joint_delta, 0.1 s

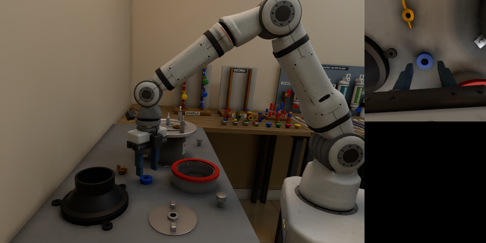R joints -19 29 100 0 50 39, 566 180 863, 0 0 -100, -33 -94 0, 47. Torso joints 393. Camera 268 748 1175, 32 -91 -25, -94 -34 6

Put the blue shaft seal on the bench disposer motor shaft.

R499506500500494500500
